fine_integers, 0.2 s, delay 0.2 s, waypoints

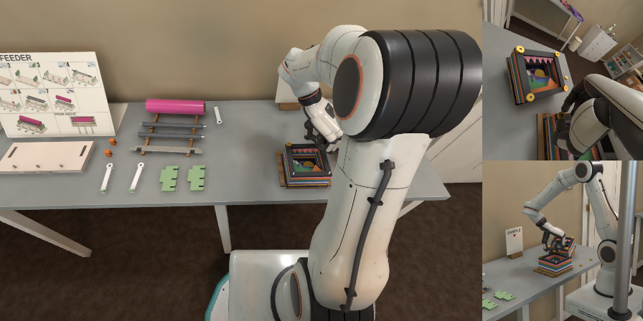R 514 -115 861, 0 1 -100, -51 -86 -1, 7, tips 25 46 155, 26 87 157, 9 62 105, -14 57 94, -30 56 84. Base. Head 0 54. Camera 14 156 1473, 58 0 -81, 0 -100 0
51445,-11544,86097,-30173,8327,69,690,2467,4623,15471,2555,8690,15655,872,6194,10520,-1377,5687,9380,-3020,5555,8438,0,0,0,-13,9487

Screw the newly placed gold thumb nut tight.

51245,-11944,86097,-30993,-5186,0,289,2467,5023,15371,2555,8390,15555,873,6195,10421,-1377,5687,9280,-3020,5555,8338,-8,47,0,-10,9481
